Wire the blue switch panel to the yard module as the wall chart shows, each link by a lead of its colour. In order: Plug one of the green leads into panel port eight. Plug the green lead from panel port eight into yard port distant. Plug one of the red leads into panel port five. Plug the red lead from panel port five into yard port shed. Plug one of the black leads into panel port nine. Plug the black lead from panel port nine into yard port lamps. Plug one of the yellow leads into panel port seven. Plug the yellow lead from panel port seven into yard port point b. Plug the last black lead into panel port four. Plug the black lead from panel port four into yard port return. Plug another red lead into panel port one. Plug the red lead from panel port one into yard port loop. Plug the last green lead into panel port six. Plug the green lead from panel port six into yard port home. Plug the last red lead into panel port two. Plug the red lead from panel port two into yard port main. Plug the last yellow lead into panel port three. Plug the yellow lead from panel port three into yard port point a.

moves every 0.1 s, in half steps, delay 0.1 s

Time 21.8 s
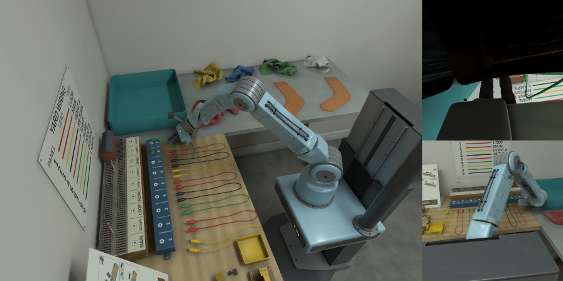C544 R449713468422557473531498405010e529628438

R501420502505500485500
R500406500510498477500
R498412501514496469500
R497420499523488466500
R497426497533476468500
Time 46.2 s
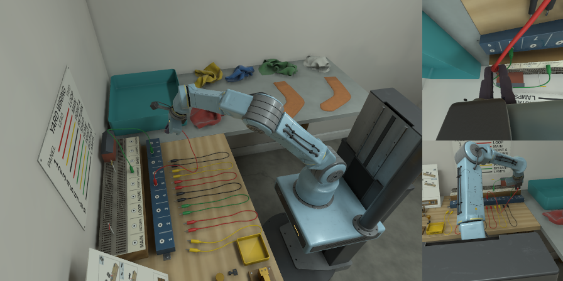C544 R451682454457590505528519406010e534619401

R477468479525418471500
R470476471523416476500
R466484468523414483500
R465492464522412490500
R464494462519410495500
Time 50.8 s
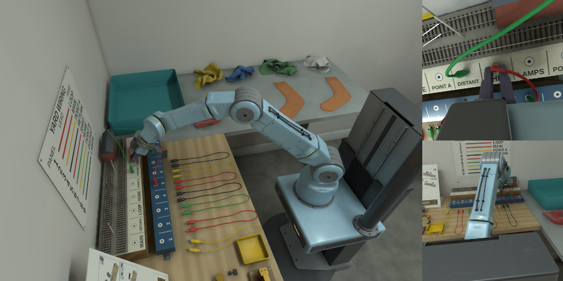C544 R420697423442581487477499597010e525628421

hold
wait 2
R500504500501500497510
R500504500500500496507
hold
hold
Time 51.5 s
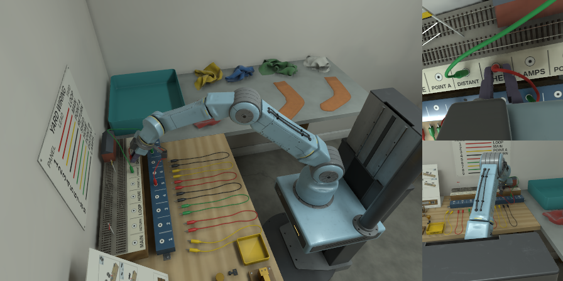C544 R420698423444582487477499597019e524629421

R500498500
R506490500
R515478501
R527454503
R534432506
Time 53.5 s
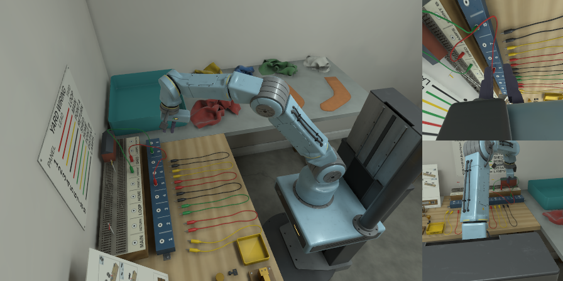C544 R457671438477597493597522495018e542610408

R539518519467586510500
R532528516463582514500e530480489
R521536511460576519500e523484493
R514542510457570521500e517488504
R508546505455560523500
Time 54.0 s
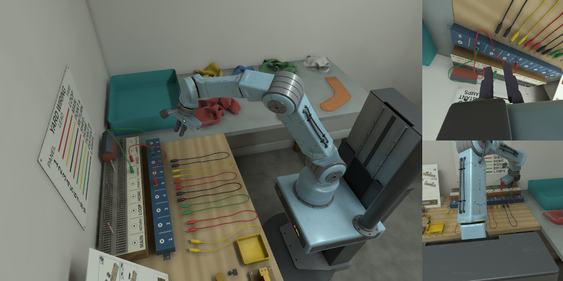C544 R465677442460591486567518428018e549606406

R501550504459542526500
R500548500466526530500
R499550498475514531500
R499560496482506530500
R496566500487502528500
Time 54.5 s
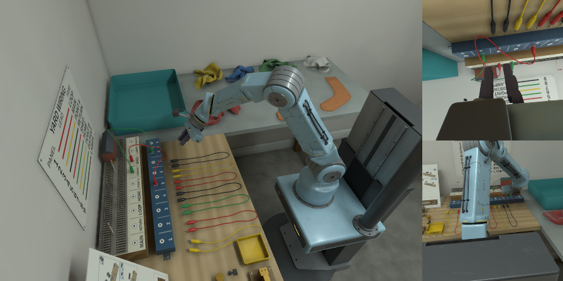C544 R465692442432568475534499406018e547607415

R496556501493500520500e465526532
R498538501e479518523
R500518500
hold
hold
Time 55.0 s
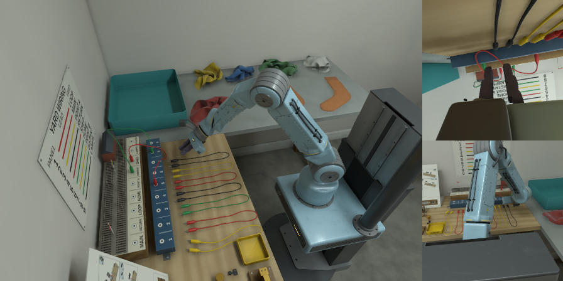C544 R465703442424559472534499406018e542611419

hold
R488514496501508502500
R476526492499516503500
R465538487499516503500
R466542489499514503500
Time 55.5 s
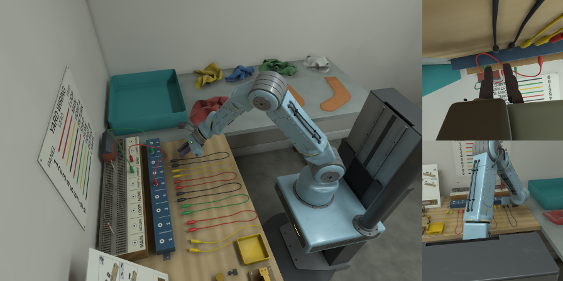C544 R461706441421558477527499404018e537615416

R476536492
R485522495
R493508498
R497504499500500500483
hold
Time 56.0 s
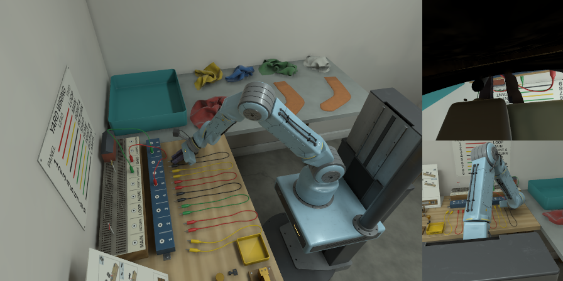C544 R456713440420557481522499403018e532620414

hold
hold
hold
hold
R498496501
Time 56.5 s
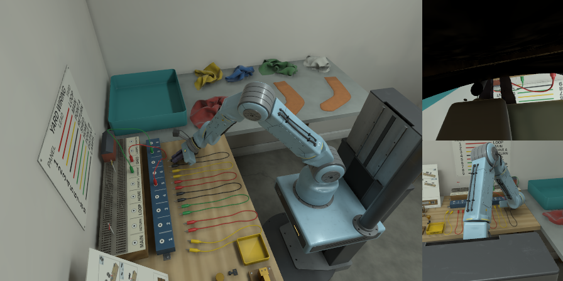C544 R456713440420557481522499403010e532620414

R498484507
R497472514
R493460520502500489500
R490452523506500476500e536466516
R488448526508500471500e531470509
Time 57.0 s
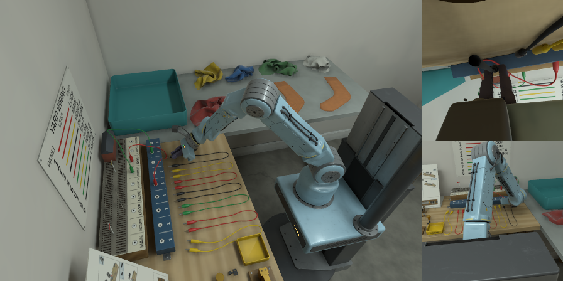C544 R455706443424562481523498403010e537614417

R489456521515496471500e511488483
R487468516519492471500e493506460
R488470513527484470500e481520450
R487470516535472469500e477524455
R484468515542460469500
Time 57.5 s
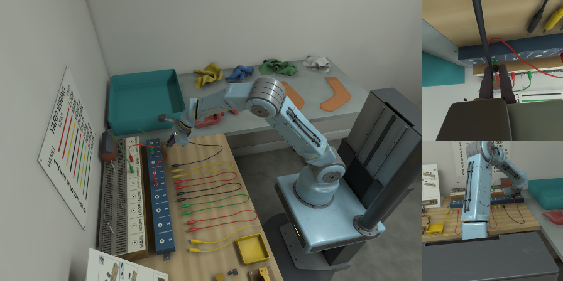C544 R452696448445583489533509406010e536616408

R484470515541448467500
R482468513541438467500
R479466517538428471500
R476466516534420476500
R472466517533416485500
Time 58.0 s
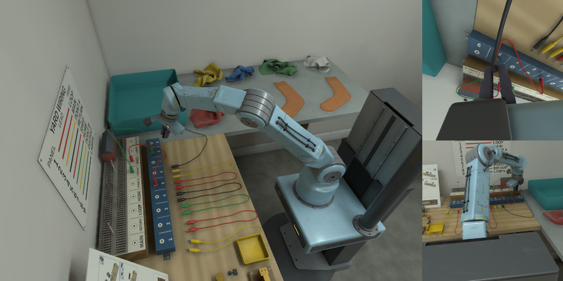C544 R447687452472596500581523447010e529623411

R467468515531414492500
R463470514531412497500
R459478511534414500500
R460490507539420507500
R463504503545424511500
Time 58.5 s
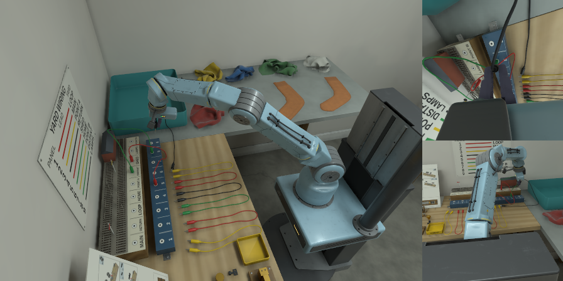C544 R437679456473596510592523530010e526627418

R472524504549428511500
R481544501551434511500
R491566499546450508500
R497576499537466507500
R501566497520484503500
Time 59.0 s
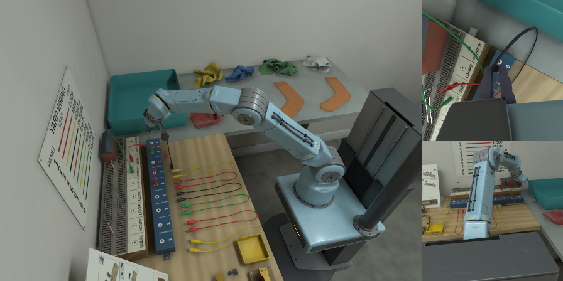C544 R431690456454584528557504582010e527625413

R504544499505496502500
R503522501
hold
R500500500
hold
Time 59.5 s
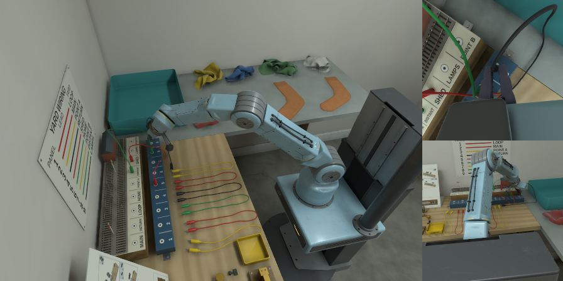C544 R431698456451582530553501585010e526626413

R500500500
R500504500
R499508498497500499500
R499512498
R500510500
R500510500
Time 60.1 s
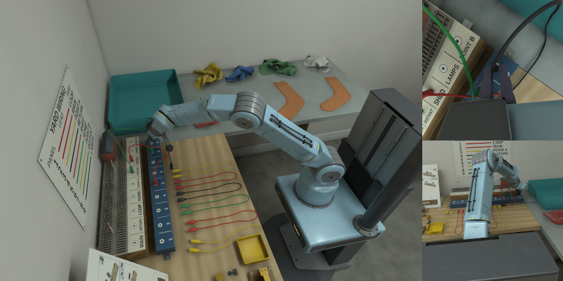C544 R431700456452583529553501585010e526627413

R500510500
R500512500
R500512500
R502516499
R502518499
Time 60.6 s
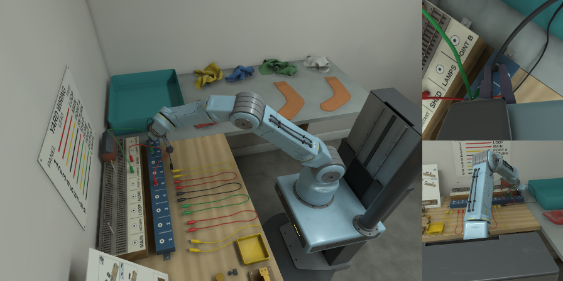C544 R431702456451582529553502585010e525627413

R502516499
R502518499
R502520499
R502524499
R502524499
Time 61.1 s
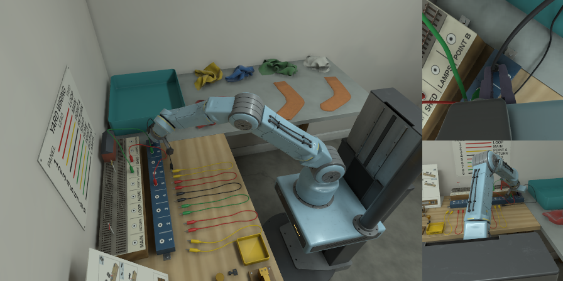C544 R431704456451582529553501585010e524628413

R502524499
R502530499497500497500
R502532499
R498502501499500498500
R500502500499500496500
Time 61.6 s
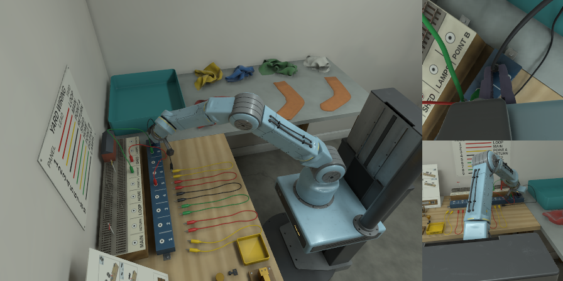C544 R431705456449581530553502585010e524628413

hold
hold
hold
hold
R500502500499500498510
R502504499499502496507
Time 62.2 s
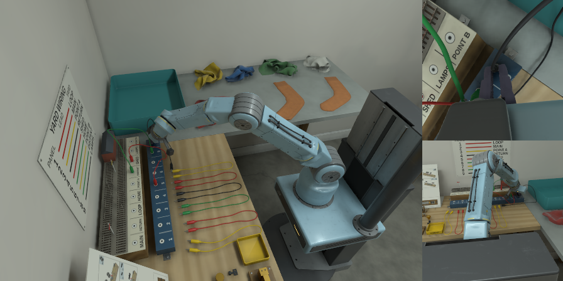C544 R431704456450581529552502585010e525628413

hold
hold
R501498502
R503492497
R510480492
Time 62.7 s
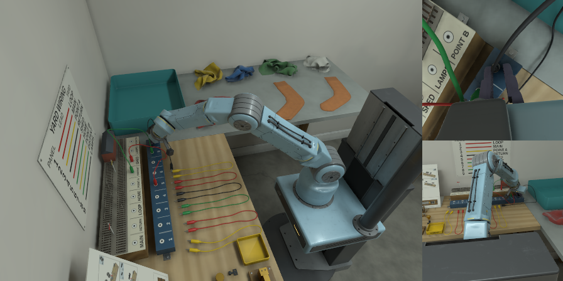C544 R431705456452582529553501585018e525628413

R518458487
R527436486
R536416487497500499500
R536404488493500498500
R534422489478506493500
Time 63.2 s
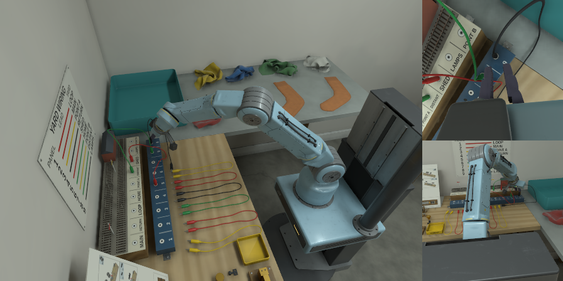C544 R437691453452583529553502585018e532619410

R531452486459516488500
R529474485448524481500
R528486483448530477500
R530492478451538472500
R536500471452548469500
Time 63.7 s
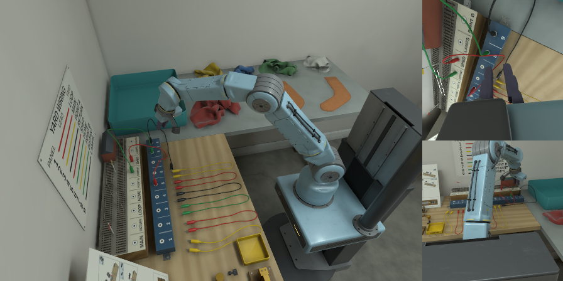C544 R447678448468595502571523567018e537615419

R539512468453556471500
R539524468452562475500
R528534479451554478500
R517536487448542481500
R507536495447530479500
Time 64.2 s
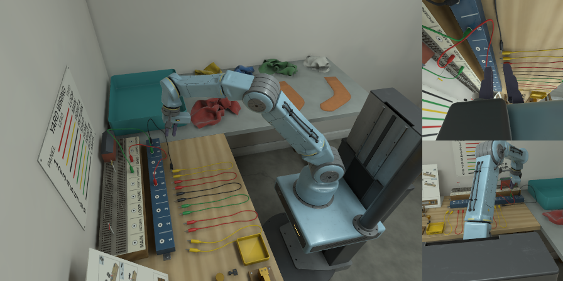C544 R456682441484594469597521514018e535617423

R503534497448522475500
R497536499450514474500
R497538499453508477500
R497542499452504486500
R497544499452502497500
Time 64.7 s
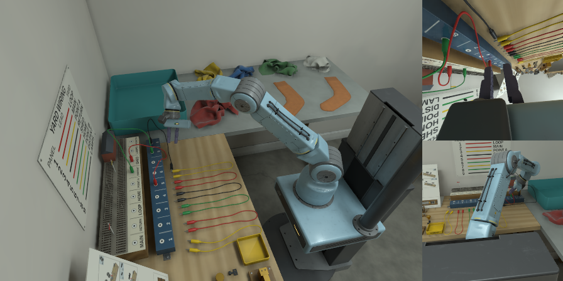C544 R456691440495573432600500493018e526632439

R497544499466502500500
R497538499483500500500
R499524498
hold
hold
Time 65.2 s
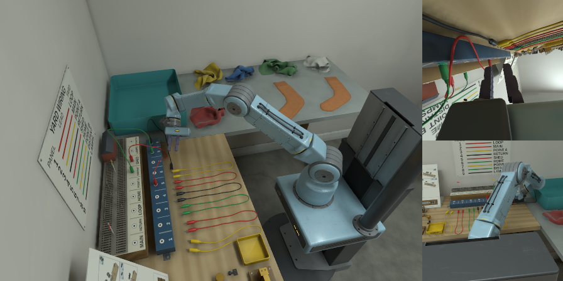C544 R455700440495556418600498492018e523640446

hold
R498510490501500502505
R494522479
R491534465499502503500
R491540460
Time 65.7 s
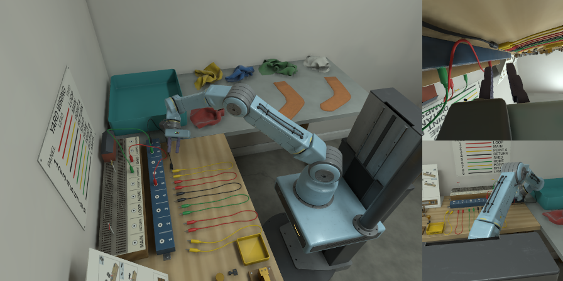C544 R455704437494557418600499492023e522640443

R492540462
R495536470
R497526482
R500514489
R500508496
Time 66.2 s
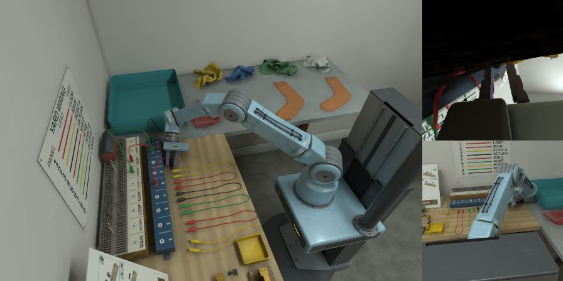C544 R453713429493556417600499491023e519643440

R499502498500500500478
hold
hold
hold
hold
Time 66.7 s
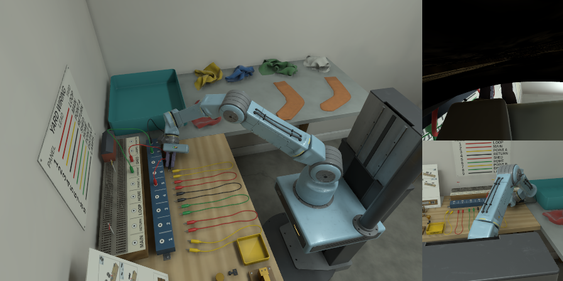C544 R453713429493556417600499491011e519643440

hold
R500498500
R500484500
R500466500504500500500
R500438500517500500500
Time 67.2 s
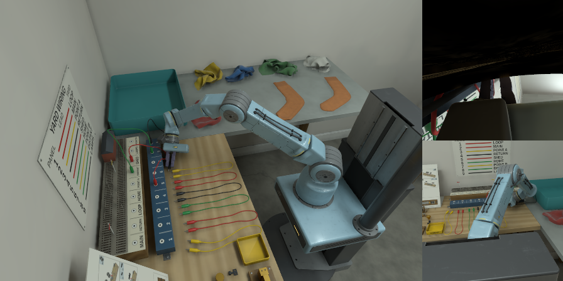C544 R453712429493556417600499491010e519642440

R500420500530500499500
R500418500539498502500
R500430500546492508500
R499438498548482520500
R499440498549472528500
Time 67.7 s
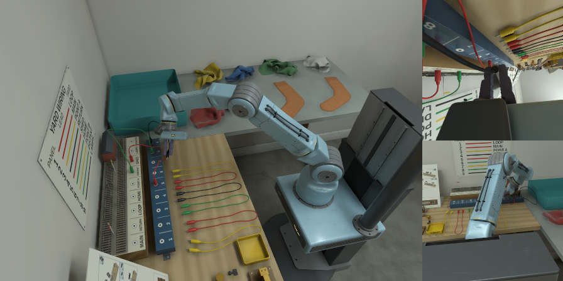C544 R453692429493580440600507496010e529624426

R496444501547462529500
R485446501547452527500
R470452505545444523500
R452460510541436523500
R439476514533428524500
